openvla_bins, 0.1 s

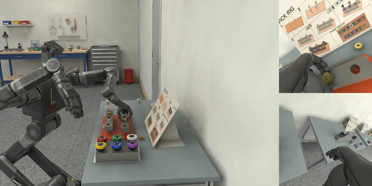R -302 86 1166, 0 96 27, 72 18 -67, 96, tips 15 -12 123, 21 106 124, 4 106 125, -13 107 122, -28 104 102. L -100 173 1710, 1 97 25, -96 7 -25, 34, tips 16 -23 124, 24 -71 126, 6 -71 125, -10 -40 65, -21 -39 60. Base. Camera 706, -1 -97 -26

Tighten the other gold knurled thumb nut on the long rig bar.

128 128 128 128 128 128 255 128 128 128 128 128 128 128 128 128 128 128 128 128 128 128 127 128 128 127 87 116 89 128 128 128 128 128 128 128 128 128 128 128 128 128 128 128 128 128 128
